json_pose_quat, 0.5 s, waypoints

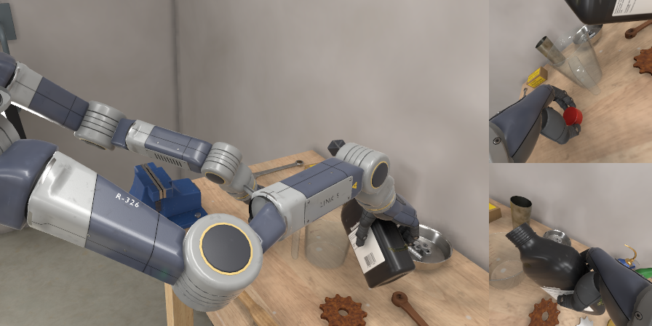R 724 -260 1054, 2 16 -99, 99 -12 0, 50, tips 15 8 125, 21 73 126, 4 73 125, -12 73 121, -28 72 109. L 610 -40 949, 0 0 -100, -100 -8 0, 30, tips 15 -23 124, 24 -69 125, 5 -69 125, -10 -42 56, -22 -41 51. Camera 139 -725 1599, 44 75 -49, 87 -49 4
{"right": {"position": [0.724, -0.260, 1.054], "rotation": [0.054, -0.747, -0.660, -0.060], "gripper": 0.050, "thumb": [0.015, 0.008, 0.125], "index": [0.021, 0.073, 0.126], "middle": [0.004, 0.073, 0.125], "ring": [-0.012, 0.073, 0.121], "little": [-0.028, 0.072, 0.109]}, "left": {"position": [0.610, -0.040, 0.949], "rotation": [0.000, -0.733, 0.680, 0.003], "gripper": 0.030, "thumb": [0.015, -0.023, 0.124], "index": [0.024, -0.069, 0.125], "middle": [0.005, -0.069, 0.125], "ring": [-0.010, -0.042, 0.056], "little": [-0.022, -0.041, 0.051]}}

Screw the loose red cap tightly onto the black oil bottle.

{"right": {"position": [0.725, -0.271, 1.066], "rotation": [-0.030, -0.746, -0.664, 0.044], "gripper": 0.035, "thumb": [0.018, 0.053, 0.113], "index": [0.020, 0.046, 0.118], "middle": [0.004, 0.059, 0.122], "ring": [-0.013, 0.069, 0.121], "little": [-0.028, 0.069, 0.109]}, "left": {"rotation": [0.000, -0.731, 0.682, 0.004], "gripper": 0.015, "thumb": [0.019, -0.059, 0.110], "index": [0.022, -0.050, 0.119], "middle": [0.005, -0.052, 0.118], "ring": [-0.011, -0.042, 0.057], "little": [-0.021, -0.040, 0.052]}}
